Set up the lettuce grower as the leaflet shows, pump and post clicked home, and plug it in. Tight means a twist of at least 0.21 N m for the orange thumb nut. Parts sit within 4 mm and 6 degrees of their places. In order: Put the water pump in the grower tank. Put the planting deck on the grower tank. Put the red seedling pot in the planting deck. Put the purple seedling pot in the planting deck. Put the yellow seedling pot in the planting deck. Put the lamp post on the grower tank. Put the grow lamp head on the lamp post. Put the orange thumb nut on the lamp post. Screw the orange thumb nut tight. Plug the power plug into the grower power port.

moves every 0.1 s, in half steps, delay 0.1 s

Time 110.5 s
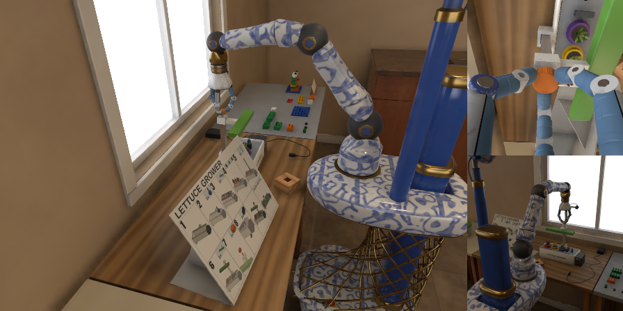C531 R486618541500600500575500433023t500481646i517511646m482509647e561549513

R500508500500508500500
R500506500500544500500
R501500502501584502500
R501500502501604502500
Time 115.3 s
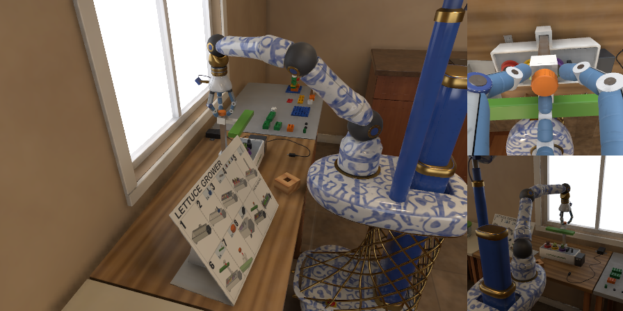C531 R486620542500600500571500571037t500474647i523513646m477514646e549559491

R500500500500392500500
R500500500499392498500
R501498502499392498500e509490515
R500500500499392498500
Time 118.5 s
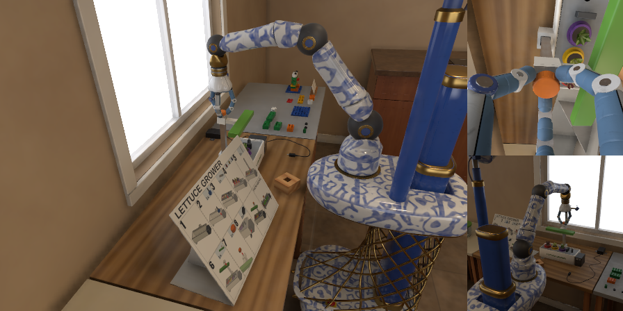C531 R486621542500600500575500433028t500480647i519511647m479512646e561550514

R500498500500544500500t500504498i496497498m504497498
R500500500501584502500t500510495i488493493m513492494e494500483
R502500499501604502500t500513493i483491490m518490492
R501498497501608502500t500513493i480492489m519489491
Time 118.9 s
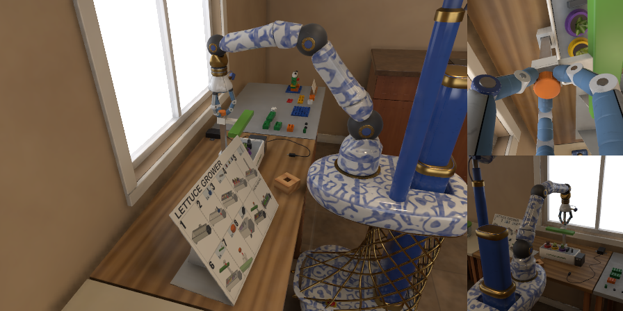C531 R486621542500600500542500409024t500483646i518508646m480512646e561550512

R499498498500608500500t500515492i477492487m520487489
R499498498500610500500t500517491i474491486m521486488
R497498499501610502500t500519490i472490483m523484486
R497496499501610502500i471491483
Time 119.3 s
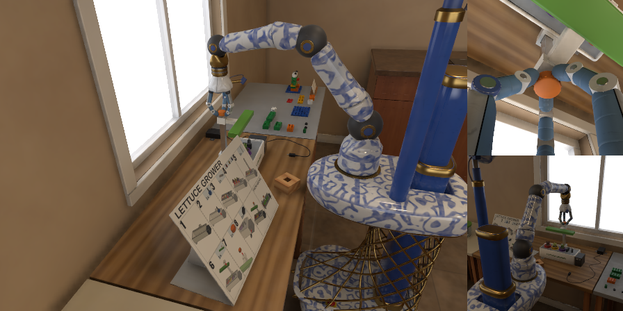C531 R486621542500600500464500407022t500484646i519507646m482512645e559550509

R497496499501608502500e489504478
R496496500501608502500i471492483
R496496500501608502500
R495496503501610502500
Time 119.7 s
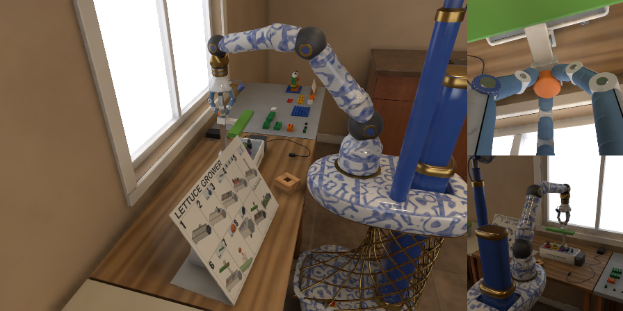C531 R487621541501600500408500461022t500483646i519506646m482511645e558551505

R495496503501610502500i470493483m522485486
R495496503502608503500
R496496505502608503500e488508479
R497496507501610502500
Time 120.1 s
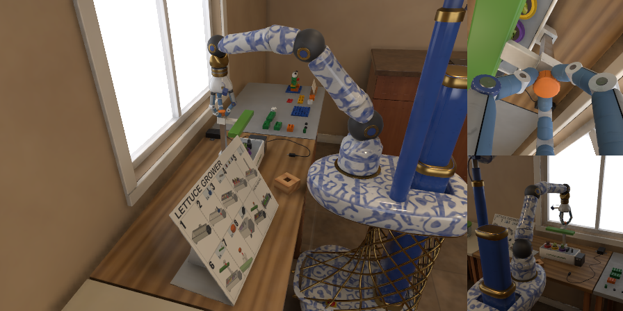C531 R486621541500600500408500538022t500483646i518507646m481510646e556552501

R497496507501610502500t501520489i471494484
R498496508501610502500
R500496507501610502500
R500494507503608501500
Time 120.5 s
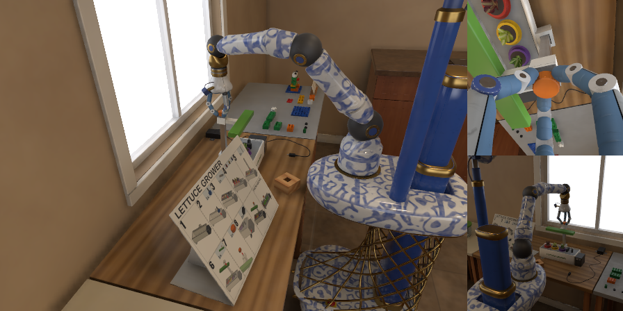C531 R486621541500600499463501593022t500483646i517507646m480510646e554554497

R502494508503608501500e485514479
R502494508501610502500e487516478
R504494507501610502500t501520489m526487485
R506494506503610501500
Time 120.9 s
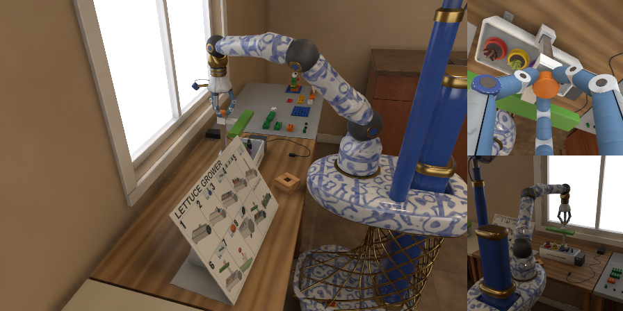C531 R485621541500600499541501591022t500483646i516508646m479509646e551557493

R505494504503610501500
R505494504501610502500
R507494503501608502500
R505494501500608500500e484520482
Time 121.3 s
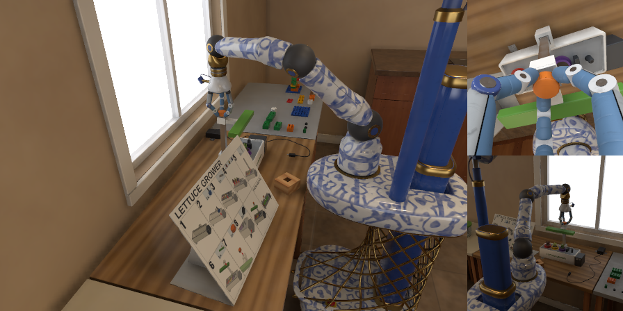C531 R485621542499600500594501534022t500484646i516508646m480510646e548560490

R504494500500610500500t501519489m527488484
R504494500500602500500
R505494497500564500500
R503494498502524499500
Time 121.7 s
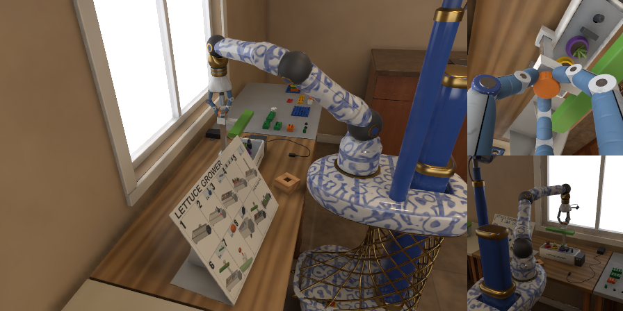C531 R486621542500600499592500461022t500484646i516509646m480510646e545564487

hold
hold
R504494495500498500500t501514493i478494488m521490489
R506496494500496500500t500505498i492498497m507496497
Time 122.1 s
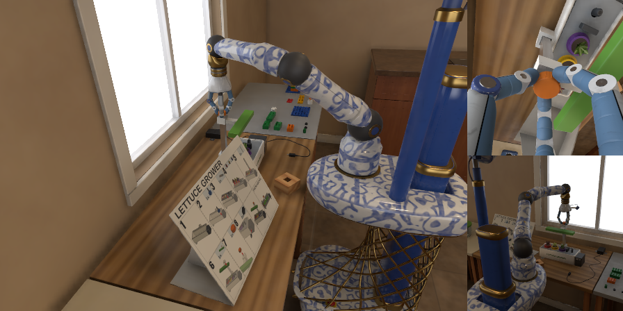C531 R486621542500600500590500457022t500484646i517509646m480511646e544564486

Rt500499500i500501500m499500500
R504496495500490500500i501501500m499501500
R502496496499454498500t500500499i501502500m499502500
R502498499499414498500t500500499m498502500
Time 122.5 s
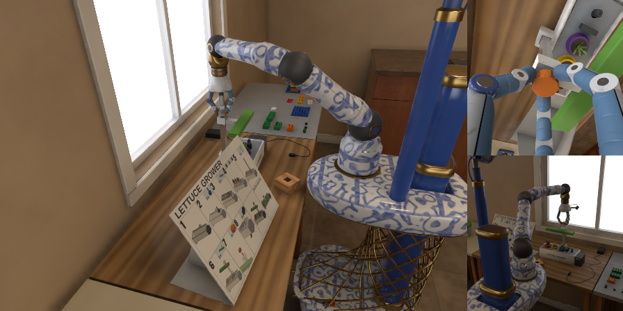C531 R486621542500600500593500463027t500480647i519509647m479511646e545564486

R502500499499394498500t500496499i503503500m496503500e513484513
R502500499499390498500t500495499i504503499m498502500
R500500500499390498500t500494500i503503500m500501500
R501498502500390500500t500497500
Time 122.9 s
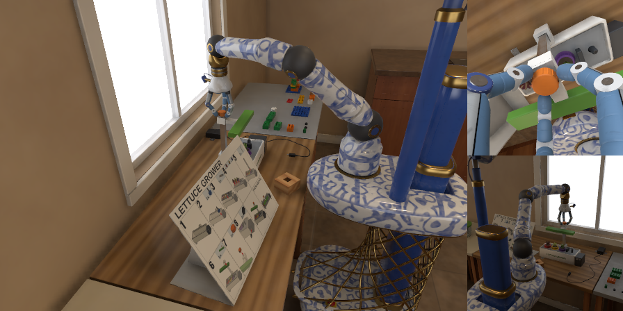C531 R486621541500600500593500537035t500475646i522512646m476513646e547560489

R501498502500390500500
R500500500499392498500e511488514
R498500501499392498500
R498500501499392498500
